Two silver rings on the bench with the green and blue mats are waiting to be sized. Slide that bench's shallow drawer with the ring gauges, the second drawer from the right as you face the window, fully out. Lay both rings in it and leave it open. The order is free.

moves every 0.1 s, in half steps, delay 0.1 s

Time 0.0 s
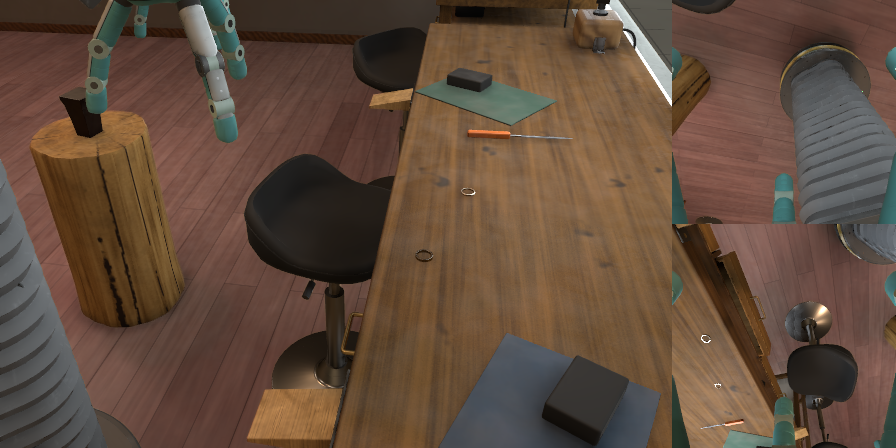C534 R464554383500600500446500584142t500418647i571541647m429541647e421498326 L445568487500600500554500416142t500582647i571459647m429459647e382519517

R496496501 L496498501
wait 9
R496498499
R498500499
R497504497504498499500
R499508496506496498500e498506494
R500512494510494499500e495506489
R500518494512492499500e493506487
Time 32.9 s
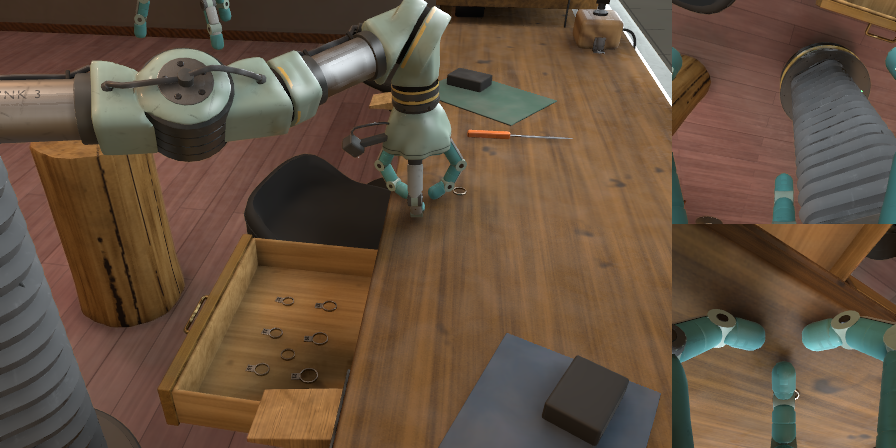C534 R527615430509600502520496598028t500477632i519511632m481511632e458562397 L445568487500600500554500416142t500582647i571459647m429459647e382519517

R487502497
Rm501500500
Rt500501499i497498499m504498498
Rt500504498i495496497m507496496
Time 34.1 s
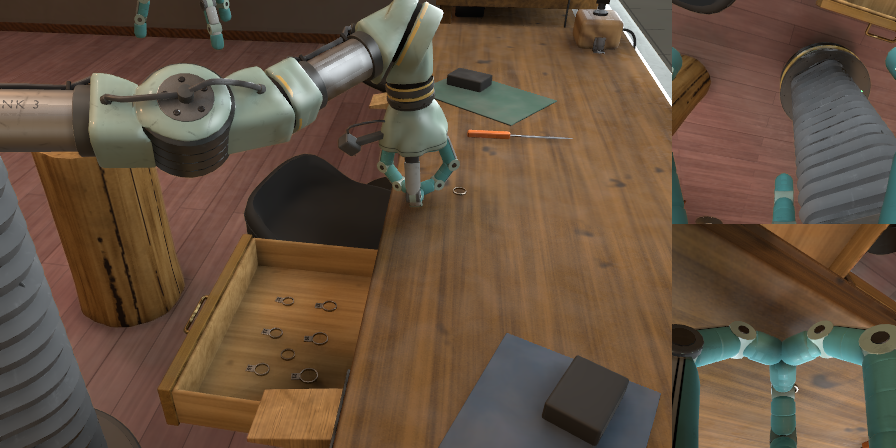C534 R527613431514599504520493598000t500491626i507502626m494503626e459565392 L445568487500600500554500416142t500582647i571459647m429459647e382519517

R566484532513498462500t500496505i504504505m495503505
R568488532511498464500t500498503m496503504
R558490526510500468500
R537492515507500478500
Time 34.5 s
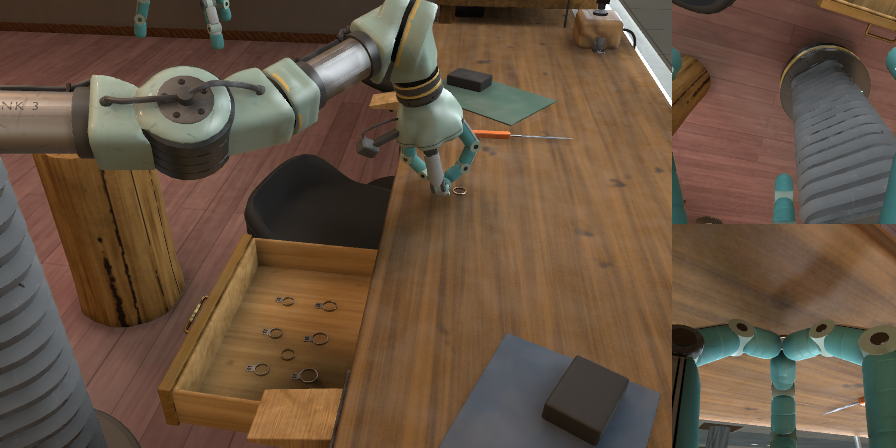C534 R538611435533594511517483597005t500488632i508505631m491505631e459565392 L445568487500600500554500416142t500582647i571459647m429459647e382519517

hold
R501494502
hold
hold
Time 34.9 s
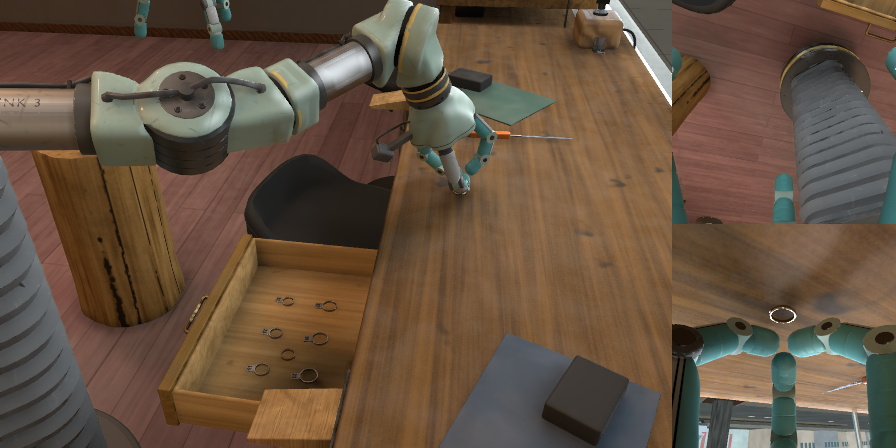C534 R544610438541590513515479597008t500488633i510506632m489506632e458564394 L445568487500600500554500416142t500582647i571459647m429459647e382519517

R507502504503500495500
R519510508506500490500
R523516510505500486500
R519518508505500486500
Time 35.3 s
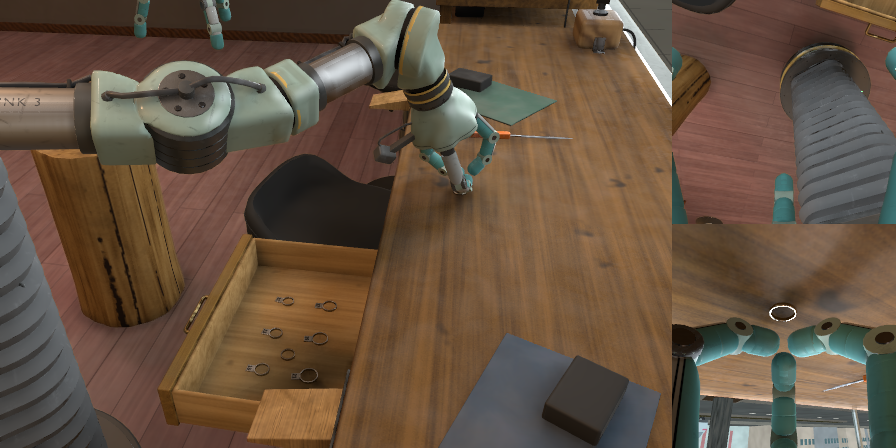C534 R546611438543589514515478596008t500488633i510506632m489506632e458564395 L445568487500600500554500416142t500582647i571459647m429459647e382519517

R509518504
R501516502
R492510500
R485504498499500502500
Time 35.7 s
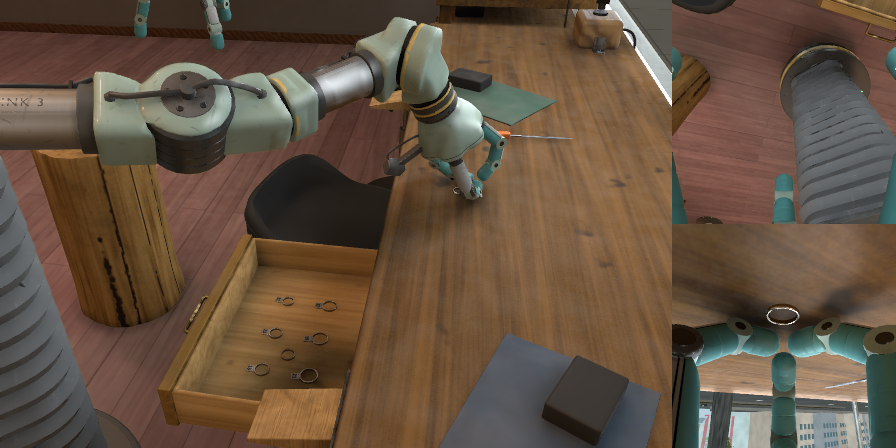C534 R549614439548586516514475596008t500488633i510506632m489506632e458566397 L445568487500600500554500416142t500582647i571459647m429459647e382519517

R478502495498500507500
R473500491497500511500
R466500490496500516500i502500501
R459500486492500519500
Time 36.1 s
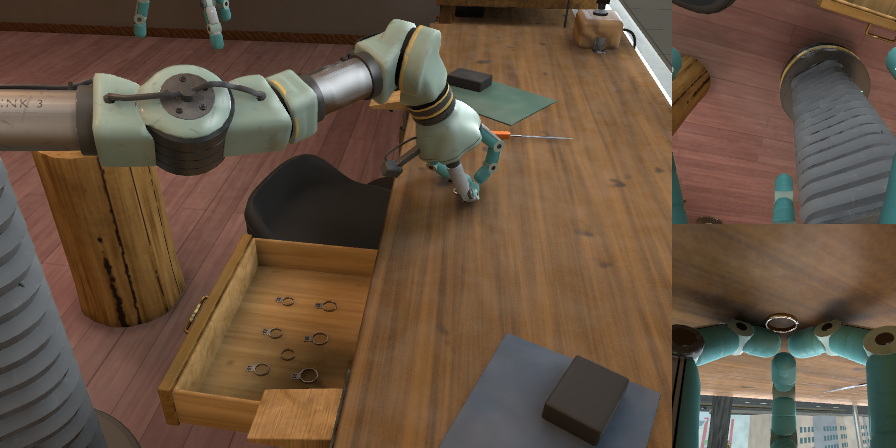C534 R548614439546587515514476596008t500488632i510507632m489506632e458566396 L445568487500600500554500416142t500582647i571459647m429459647e382519517

R455500485491500523500
R450500484492500525500t500498501
R446500483492500525500i503499501
R444500484491500527500
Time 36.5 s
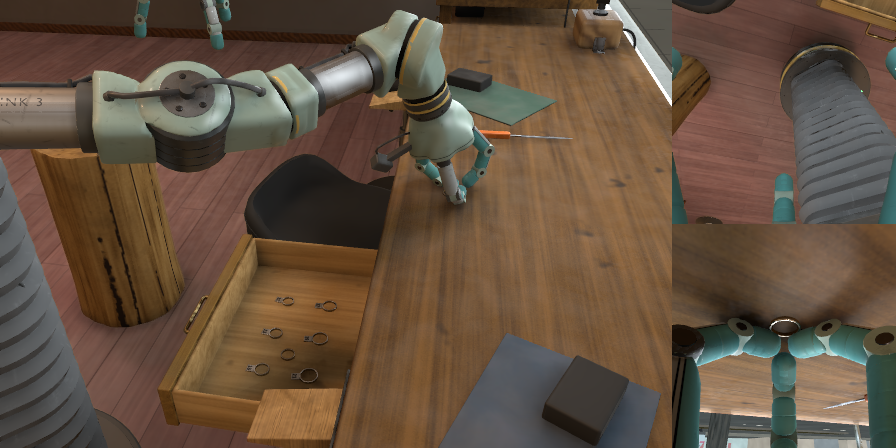C534 R542615437536592512516481597008t500488632i510507632m489506632e458565397 L445568487500600500554500416142t500582647i571459647m429459647e382519517

R444500482490500525500
R446500483490500525500t500498502
R450500484493500520500
R459500486494500518500i502500502
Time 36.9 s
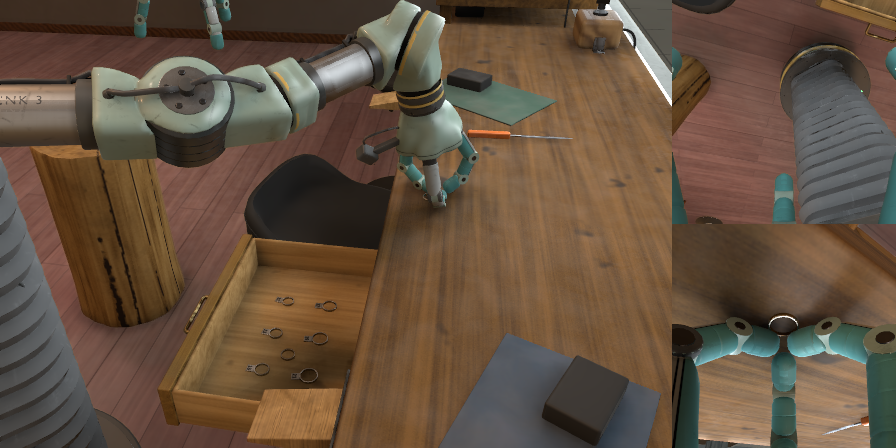C534 R535615435524597508519488598009t500487632i511506632m489506632e458564397 L445568487500600500554500416142t500582647i571459647m429459647e382519517

Ri502501502
hold
R487500497
hold
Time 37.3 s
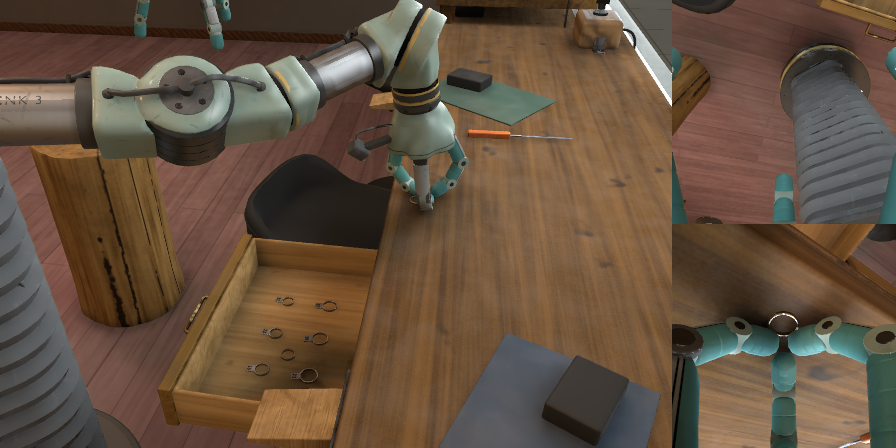C534 R530615433516599505519491598009t500487633i511506633m489506632e458564397 L445568487500600500554500416142t500582647i571459647m429459647e382519517

Rt500499501
hold
hold
R489496497499500502500t500490502i510505501m493504500
R487494497499500504500t500488502i512507501
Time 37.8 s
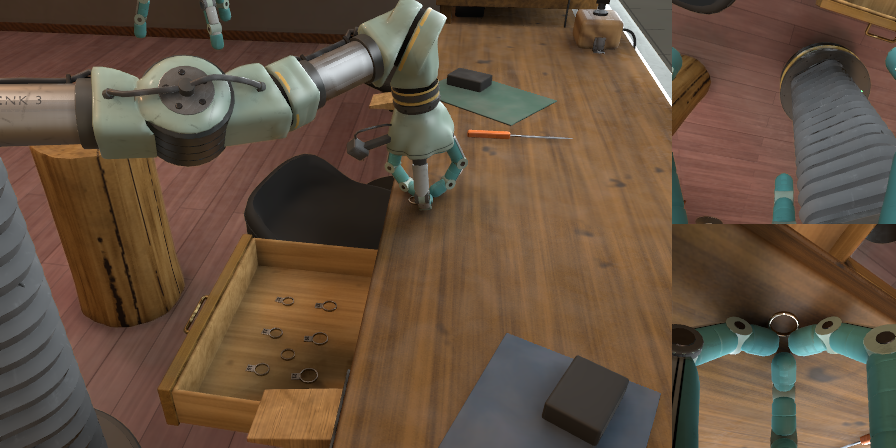C534 R530615433516599505519492598009t500487633i511506633m489506632e458564397 L445568487500600500554500416142t500582647i571459647m429459647e382519517

R482494496498500507500t500487501i512507500m493504500
R480494495498500507500t500491500i508505500
R478496493498500507500i501501500
R478496493498500507500i497498500
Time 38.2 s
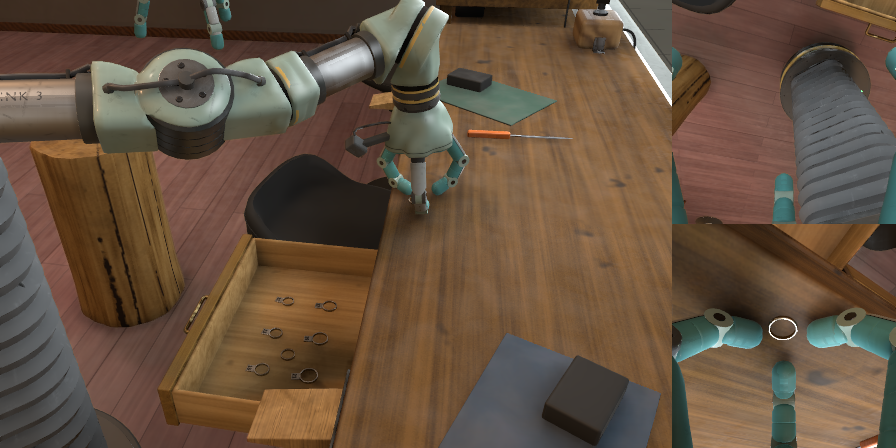C534 R529615433512599504520493598033t500474633i523513633m482510632e458562398 L445568487500600500554500416142t500582647i571459647m429459647e382519517

R478498493498500507500t500506498i496498498m503498498
R480500495498500507500t500512496i492495495m509495495
R482502496t500515493i487493491m514492491
R485504498t500513494i487493491m513492491
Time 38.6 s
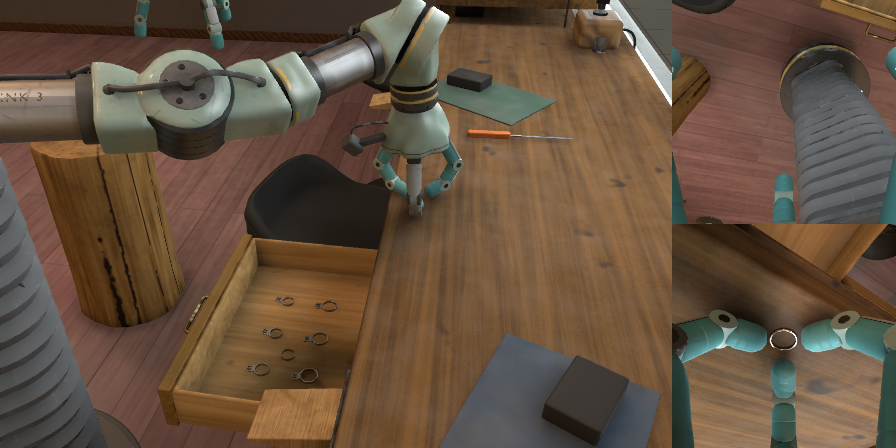C534 R527615432509600503520495598021t500481631i517510630m486508630e458563398 L445568487500600500554500416142t500582647i571459647m429459647e382519517

Rt500495503i503502504m493504504
hold
hold
Rt500493505
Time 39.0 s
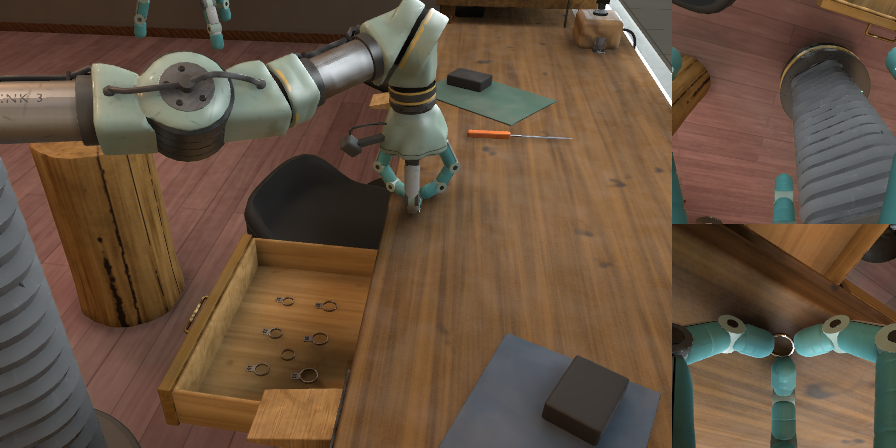C534 R526616432508600503520496598019t500482630i516509631m485508631e458563398 L445568487500600500554500416142t500582647i571459647m429459647e382519517

Ri502501501
Rt500497502m499501501
Ri503501502
Rt500505501i497498501m504498500
hold
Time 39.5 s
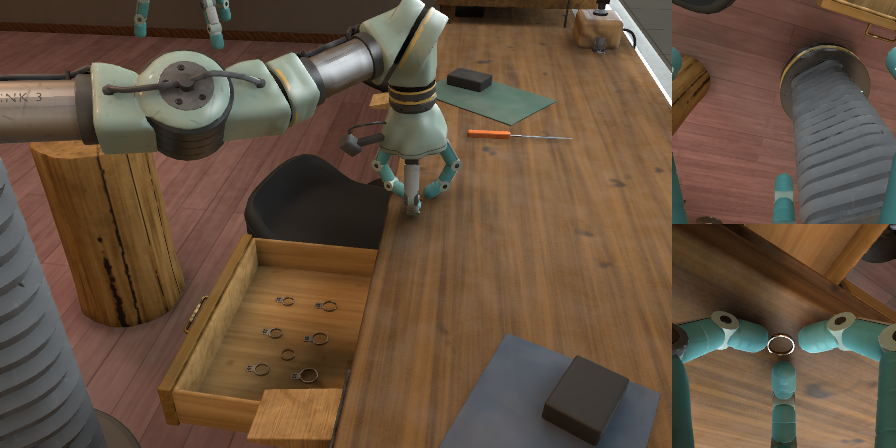C534 R526616432508600503520496598025t500479632i517510632m482511632e458563399 L445568487500600500554500416142t500582647i571459647m429459647e382519517

R491504498i496498501
R493504498t500504500i496498500m504498500
Ri496498500m504498500
Rt500503501i496498501
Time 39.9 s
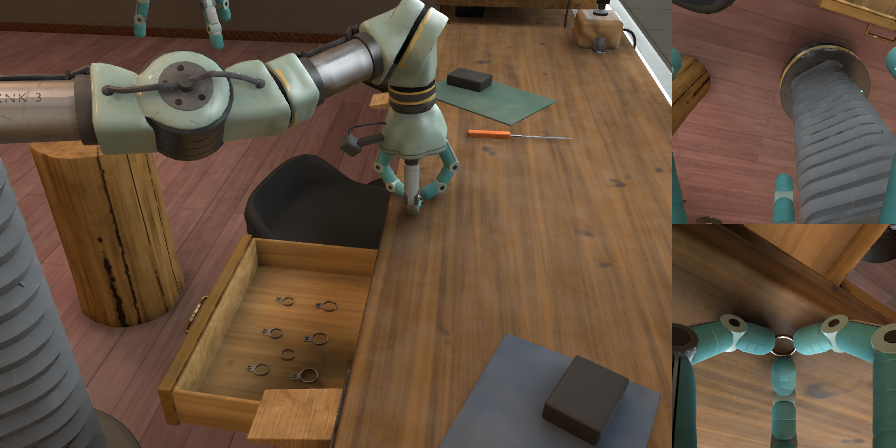C534 R526616432508600503520496598016t500485632i513508632m486508632e458563398 L445568487500600500554500416142t500582647i571459647m429459647e382519517

Rt500499500i499499500m501499499
Rt500501498i497498497m504497496
Ri496498497m505497496
hold
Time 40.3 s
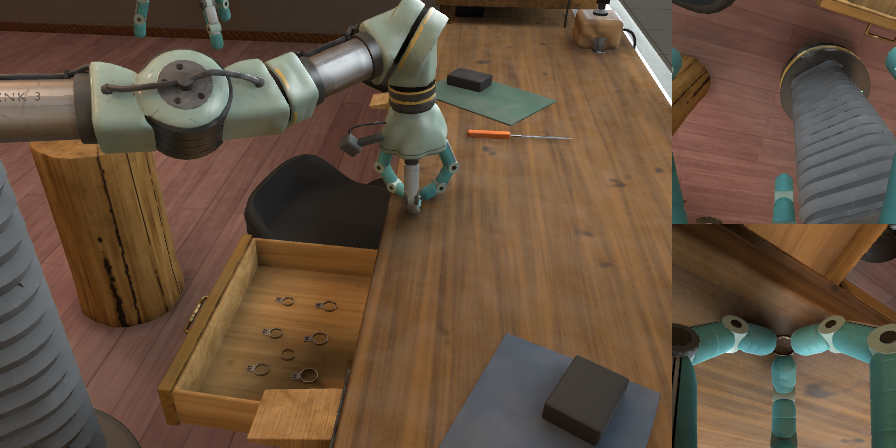C534 R526616432508600503520495598014t500485632i513507632m486508633e458563399 L445568487500600500554500416142t500582647i571459647m429459647e382519517

Rm504498497
hold
hold
R491494498
R491484498
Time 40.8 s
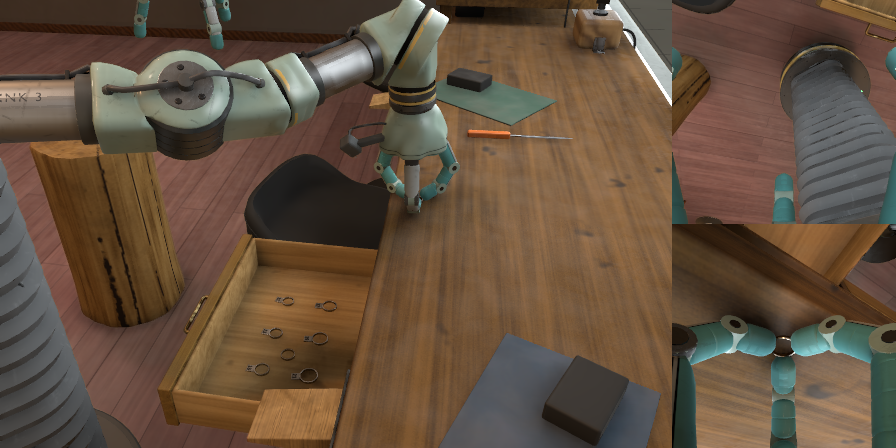C534 R526616432508600503520495598014t500485631i513507631m486507632e458563399 L445568487500600500554500416142t500582647i571459647m429459647e382519517

R491474498
R491462498500504500500
R485444498500508500500
R477430498500512500500
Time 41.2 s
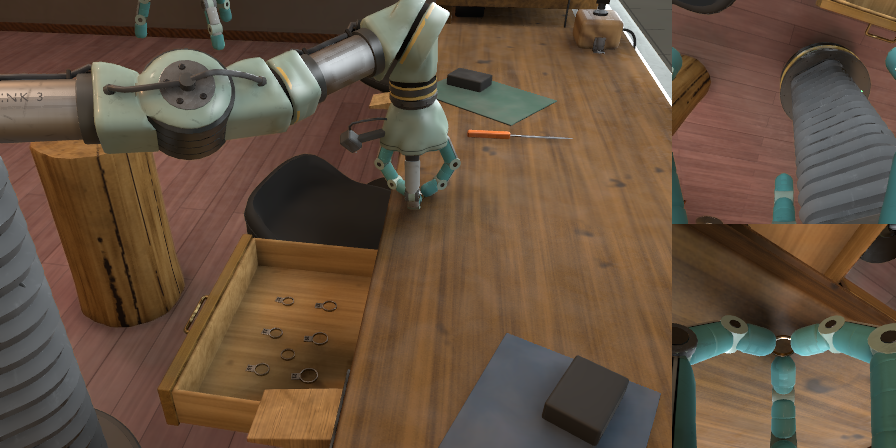C534 R526614432508600503520496598014t500485631i512507632m486507632e458562398 L445568487500600500554500416142t500582647i571459647m429459647e382519517

R458434497500514500500
R439450495500514500500e506526443
R422468494500514500500e506536428
R404478490500516500500
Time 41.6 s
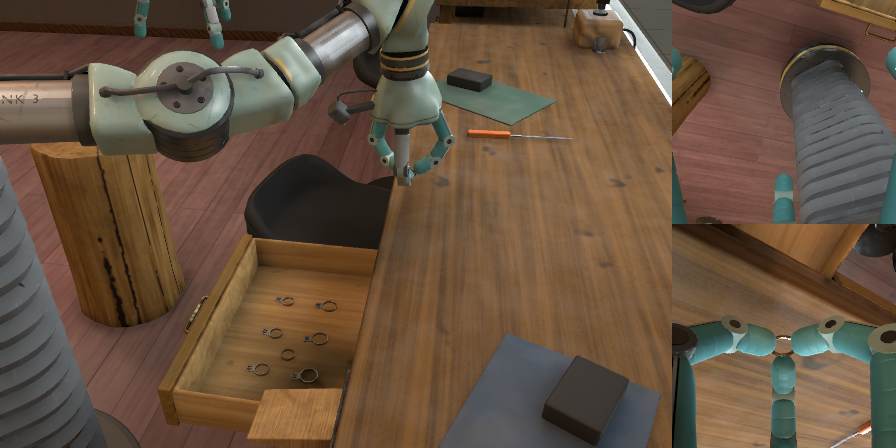C534 R522604432508600502527496596014t500485631i512507632m486507632e459562393 L445568487500600500554500416142t500582647i571459647m429459647e382519517

R382486490500518500500
R367502489500520500500
R359522489499524502500
R369552491499526504500
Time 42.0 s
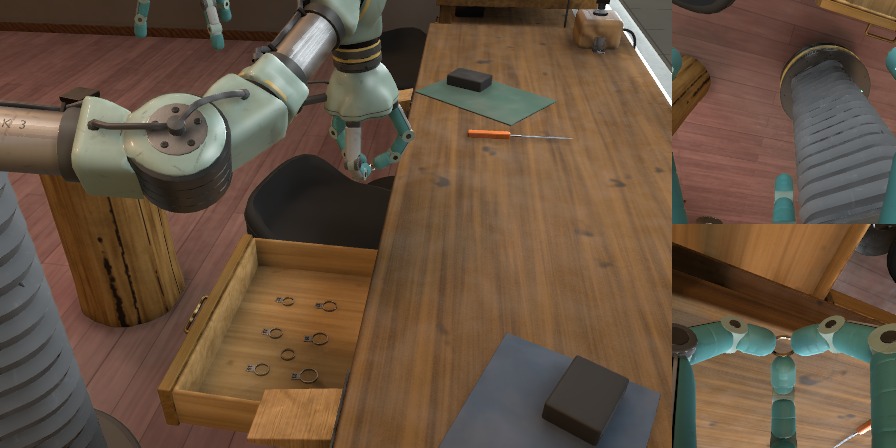C534 R506602430510599502535495593014t500485631i512507632m486507632e459567377 L445568487500600500554500416142t500582647i571459647m429459647e382519517

R389582494499528504500
R416608495501528504500e481570468
R441624497501526502500e475588484
R462632497501524502500
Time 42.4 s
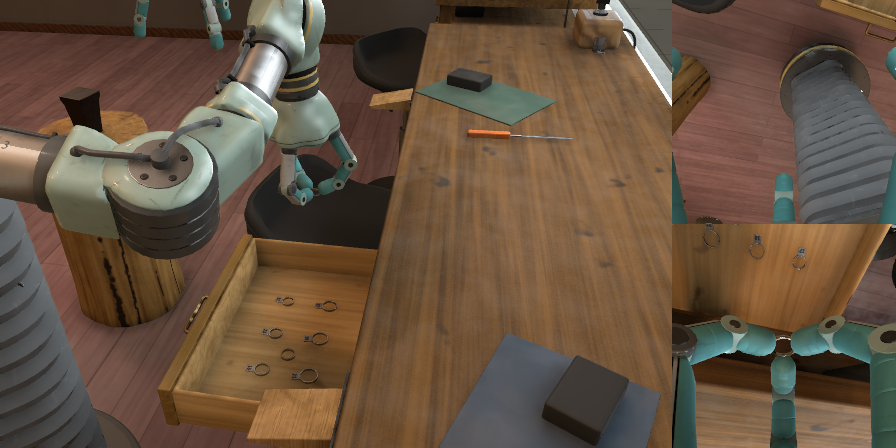C534 R488612429509600500548496587014t500485631i512507632m486507632e457572367 L445568487500600500554500416142t500582647i571459647m429459647e382519517

R475636498500522500500
R482638501500522500500
R485638500500522500500
R488636501500518500500
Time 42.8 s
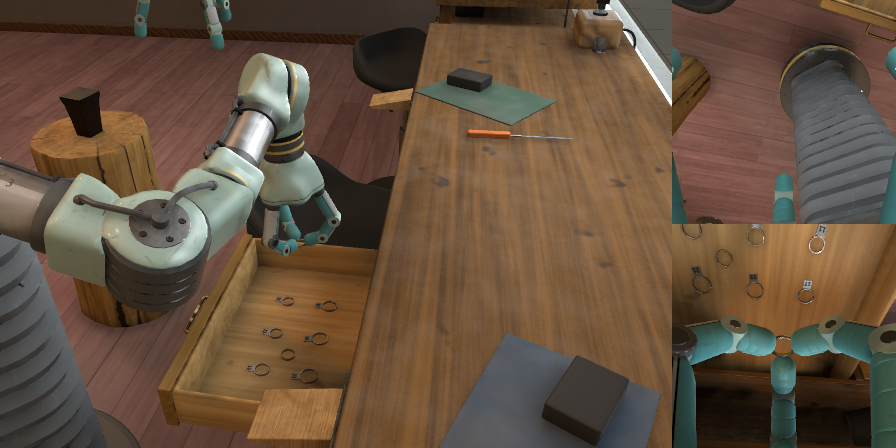C534 R484634429508600499559496580014t500485631i512507632m486507632e453586365 L445568487500600500554500416142t500582647i571459647m429459647e382519517

R491634498500516500500e458582515
R492620500e461574516
R493602498
R496574499
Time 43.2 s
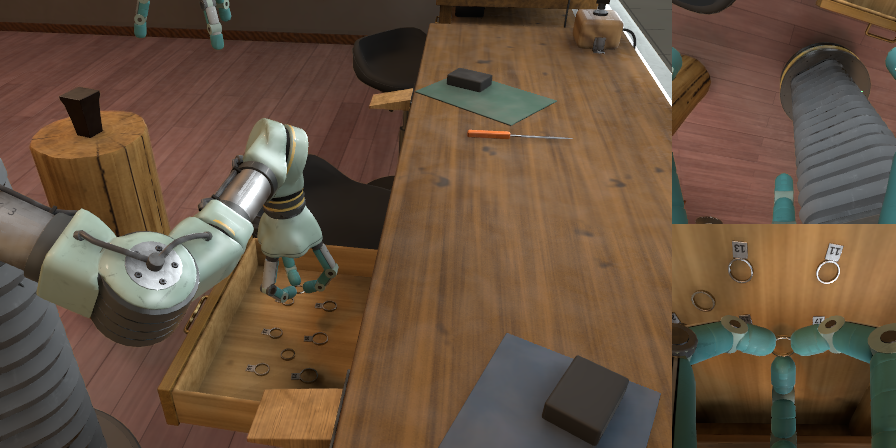C534 R482655429507600498567497574014t500485631i512507632m486507632e447599367 L445568487500600500554500416142t500582647i571459647m429459647e382519517

R496550499
R498532501
R498524501
R498516501
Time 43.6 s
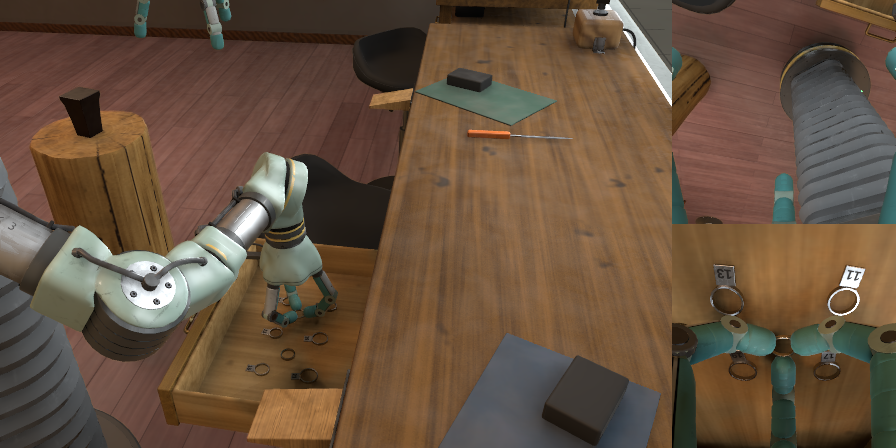C534 R482666429508600498567497574014t500485631i512507632m486507632e444604368 L445568487500600500554500416142t500582647i571459647m429459647e382519517

hold
hold
hold
hold
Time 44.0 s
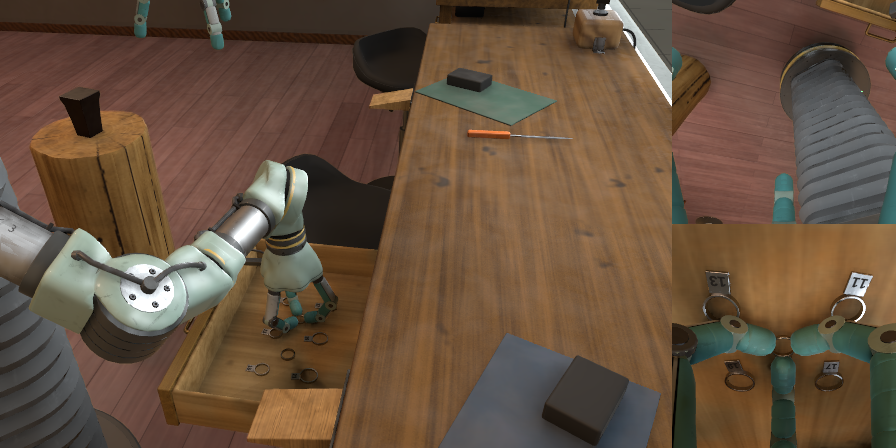C534 R482668429508600498567496574014t500485631i512507632m486507632e443605369 L445568487500600500554500416142t500582647i571459647m429459647e382519517

hold
hold
R502496501
hold
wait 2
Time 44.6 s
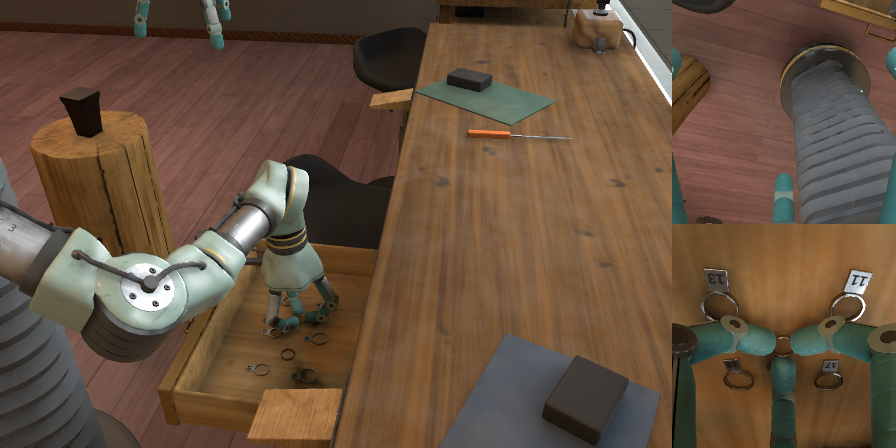C534 R483668429508600498567496574014t500485631i512507632m486507632e443605369 L445568487500600500554500416142t500582647i571459647m429459647e382519517

hold
Rt500501500i497498498
R498494501i499499499m502499499
Rt500499500i501500500m499500500
R498492501t500498499i502501500m498501500
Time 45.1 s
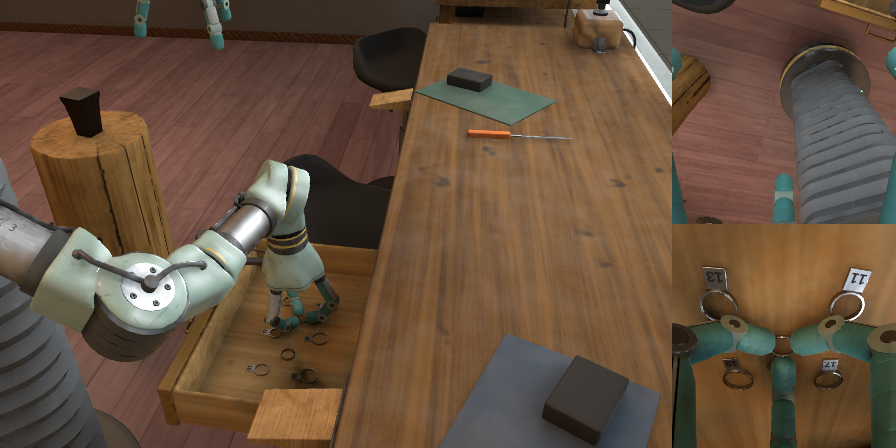C534 R483668429508600498567496574014t500484632i513507632m486507632e443605369 L445568487500600500554500416142t500582647i571459647m429459647e382519517

R498484501t500497499i503502500m497502500
R498470501t500492500i508505500m493505500
R496448501t500489501i511507500m490506500
R496424501t500490502i509506501
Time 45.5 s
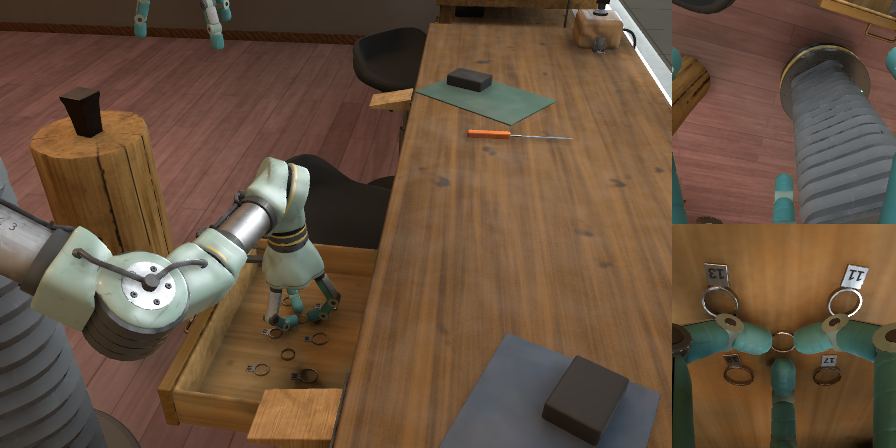C534 R483667429508600498567496574021t500481631i516509632m483509632e443605369 L445568487500600500554500416142t500582647i571459647m429459647e382519517

R492398500t500494501m495503501
R486380502
R478368504
R474364505m499501500
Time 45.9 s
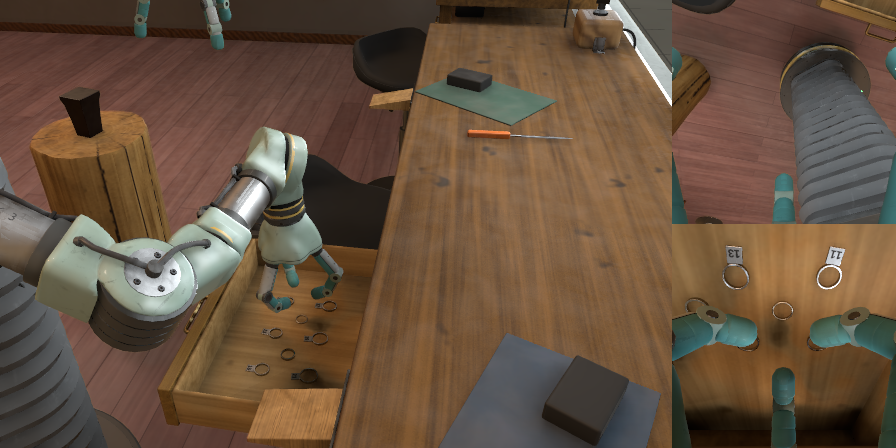C534 R482654429508600498567496574041t500471633i524514633m476514633e447598367 L445568487500600500554500416142t500582647i571459647m429459647e382519517

R472372505
R474388505e527436501
R478412504
R482436503
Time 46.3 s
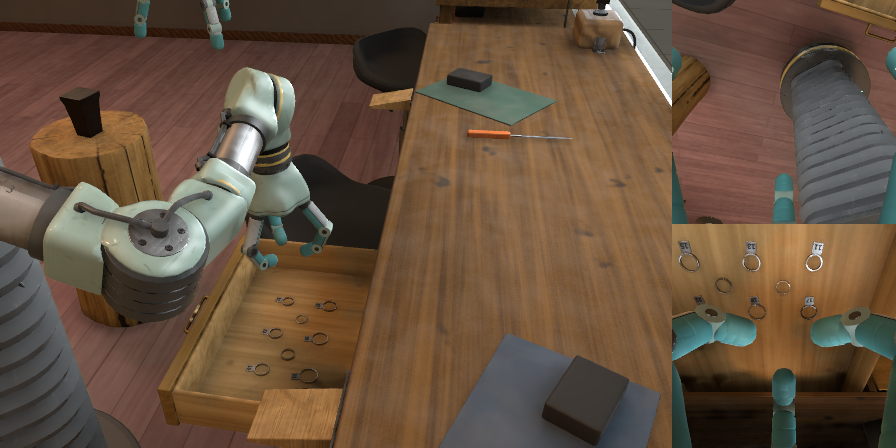C534 R479634430508600498567496574042t500471633i525514633m475514633e453586365 L445568487500600500554500416142t500582647i571459647m429459647e382519517

R488462501
hold
hold
hold
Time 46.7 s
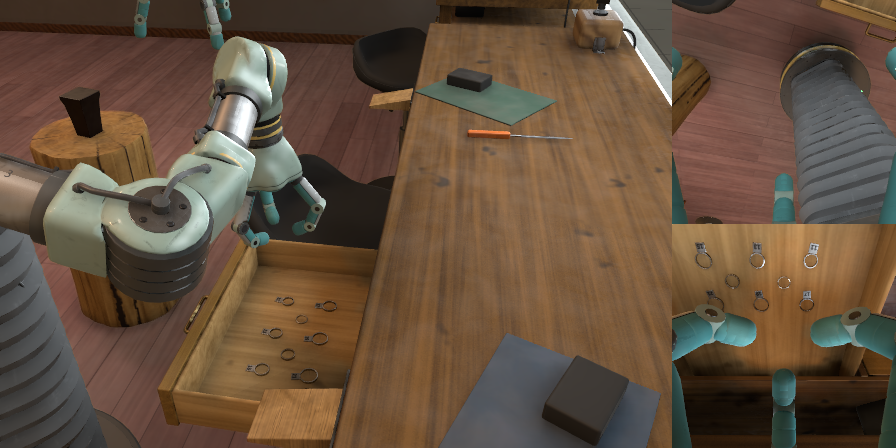C534 R477626430508600498567496574042t500471633i525514633m475515633e455581365 L445568487500600500554500416142t500582647i571459647m429459647e382519517

hold
hold
hold
hold
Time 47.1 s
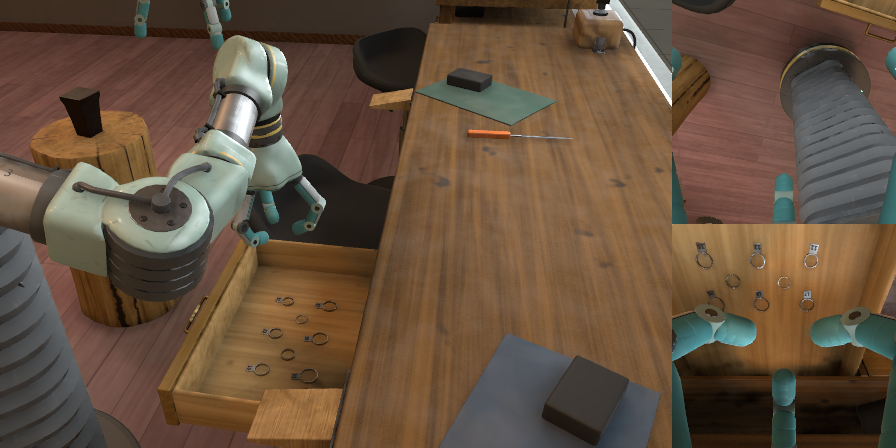C534 R477626430508600498567496574042t500471633i525514633m475515633e455581365 L445568487500600500554500416142t500582647i571459647m429459647e382519517

hold
hold
hold
hold
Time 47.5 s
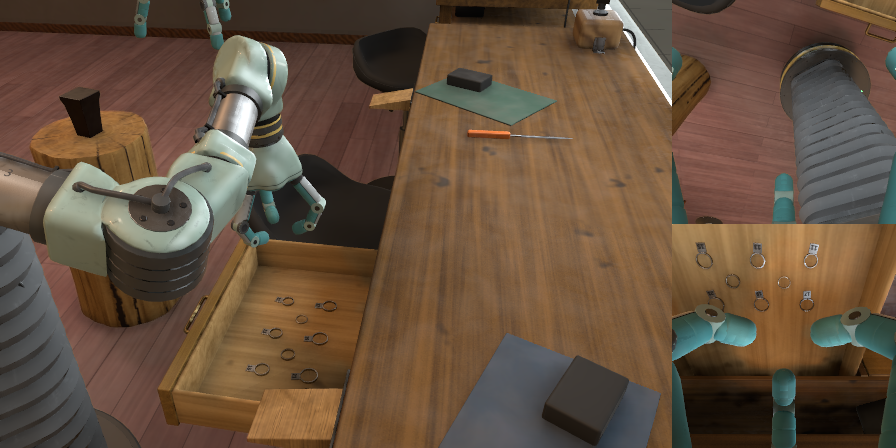C534 R477626430508600498567496574042t500471633i525514633m475515633e455581365 L445568487500600500554500416142t500582647i571459647m429459647e382519517

hold
hold
hold
hold
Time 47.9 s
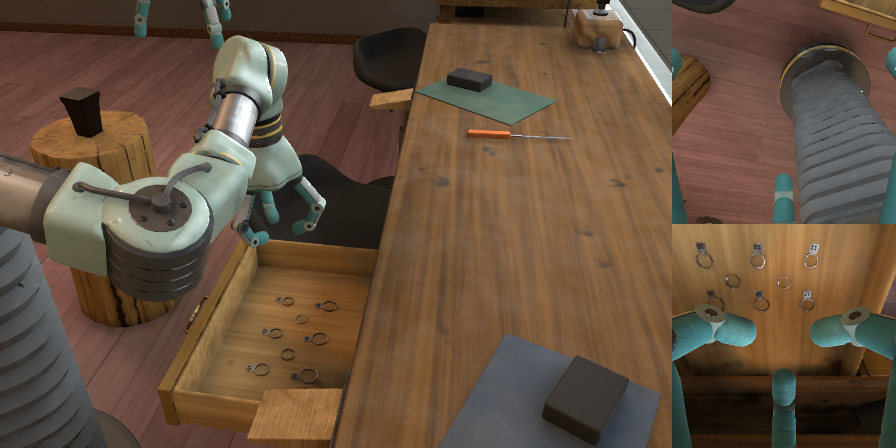C534 R477626430508600498567496574042t500471633i525514633m475515633e455581365 L445568487500600500554500416142t500582647i571459647m429459647e382519517

hold
hold
hold
hold
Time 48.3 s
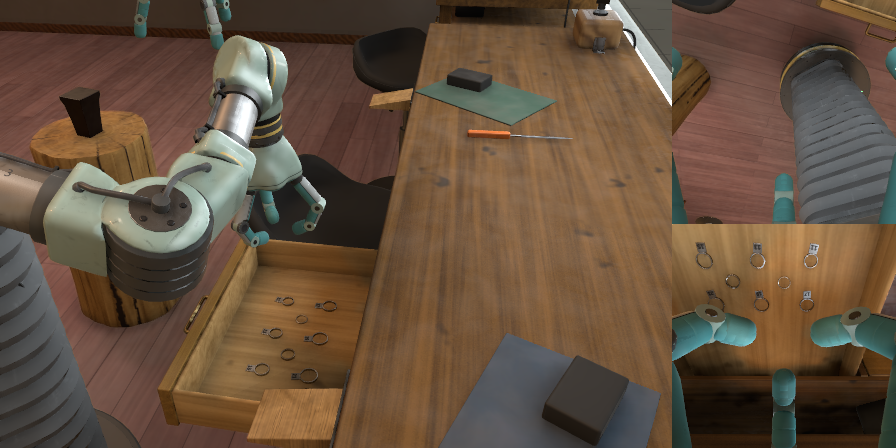C534 R477626430508600498567496574042t500471633i525514633m475515633e455581365 L445568487500600500554500416142t500582647i571459647m429459647e382519517

done
